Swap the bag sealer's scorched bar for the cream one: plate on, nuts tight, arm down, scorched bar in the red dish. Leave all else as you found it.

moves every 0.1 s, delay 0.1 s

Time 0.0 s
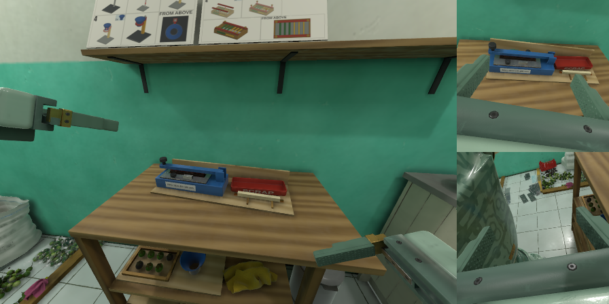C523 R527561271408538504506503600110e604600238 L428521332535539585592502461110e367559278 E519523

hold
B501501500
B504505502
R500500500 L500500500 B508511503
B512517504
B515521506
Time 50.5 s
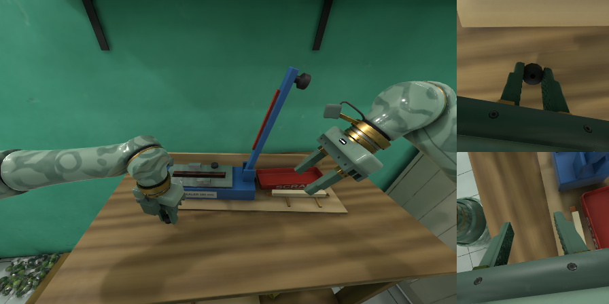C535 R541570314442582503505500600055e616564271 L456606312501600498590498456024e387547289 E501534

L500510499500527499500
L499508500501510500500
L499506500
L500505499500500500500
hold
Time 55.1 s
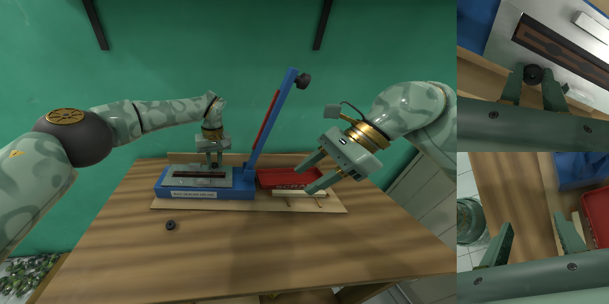C535 R541570314442582503505500600055e616564271 L487594356502600498402501478025e437534304 E501534

L501500500500466500500
L501500499500451499500
L500500499500445499500
L500500499501444499500
L500500499501444499500
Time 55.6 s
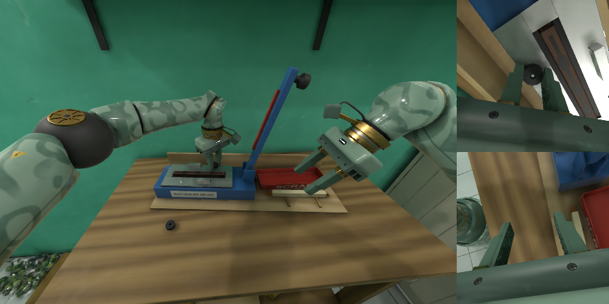C535 R541570314442582503505500600055e616564271 L487594357501600498443499418024e437534304 E501534

L500500499500444499500
L500500499500445499500e497508501
L500500499501444499500
L500500499501444499500
L500500499501444499500
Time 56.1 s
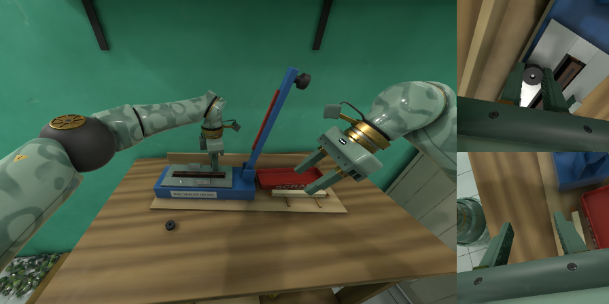C535 R541570314442582503505500600055e616564271 L487594357502600498533497406024e437537304 E501534

L500500499500444500500
L500500499500444500500
L500500499500445500500
L500500498500444500500
L500500498500445500500
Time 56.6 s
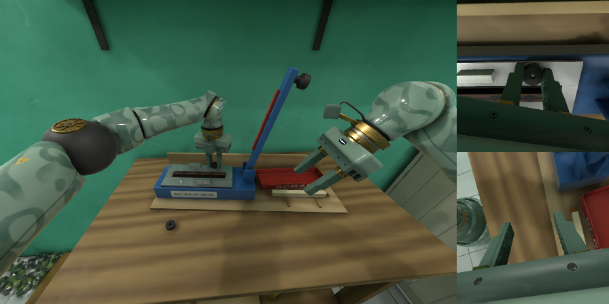C535 R541570314442582503505500600055e616564271 L487594357502600498598498481024e437538305 E501534

L500500498500444500500
L500500498500444500500
L500500498500444500500
L500500498500444500500
L500500499500445500500
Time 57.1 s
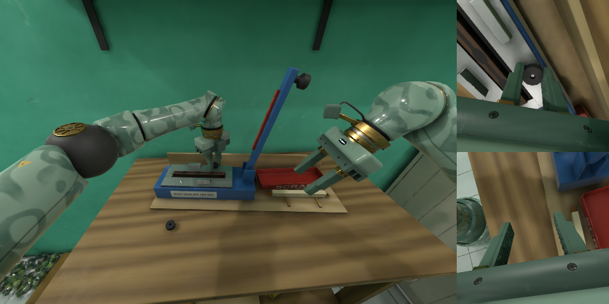C535 R541570314442582503505500600055e616564271 L487594357502600498566500576024e436540305 E501534

L500500499500445500500
L500500499500444500500
L501500499500444500500
L500500499500445500500e501510501
L500500499501445500500
